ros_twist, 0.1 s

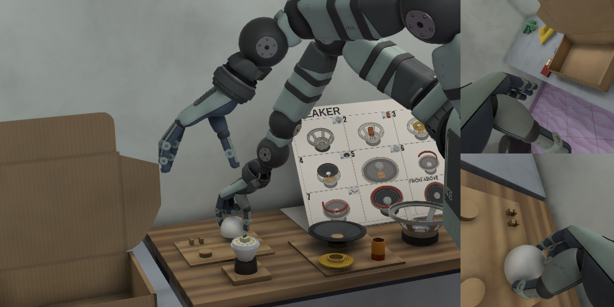R 501 -463 43, 0 0 -100, 87 -50 0, 34, tips 13 8 105, 13 72 105, 5 37 59, -9 34 52. L 526 66 337, 0 0 -100, -100 0 0, 81, tips 13 10 103, 18 -89 104, 3 -89 105, -11 -90 102. Base. Camera 438 1157 645, 4 -96 -26, -100 -3 -3

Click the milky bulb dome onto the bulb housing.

right_twist: {linear: {x: -0.001, y: 0.005, z: 0.194}, angular: {x: 0.00, y: 0.00, z: 0.00}}
right_gripper: {position: 0.019}
right_thumb: {thumb_x: 0.000, thumb_y: 0.000, thumb_z: 0.000}
right_index: {index_x: 0.000, index_y: 0.000, index_z: 0.000}
right_middle: {middle_x: 0.000, middle_y: 0.000, middle_z: 0.000}
right_ring: {ring_x: 0.000, ring_y: 0.000, ring_z: 0.000}
left_twist: {linear: {x: 0.000, y: 0.000, z: 0.000}, angular: {x: 0.00, y: 0.00, z: 0.00}}
left_gripper: {position: 0.081}
left_thumb: {thumb_x: 0.000, thumb_y: 0.000, thumb_z: 0.000}
left_index: {index_x: 0.000, index_y: 0.000, index_z: 0.000}
left_middle: {middle_x: 0.000, middle_y: 0.000, middle_z: 0.000}
left_ring: {ring_x: 0.000, ring_y: 0.000, ring_z: 0.000}
cmd_vel: {linear: {x: 0.000, y: 0.000}, angular: {z: 0.00}}
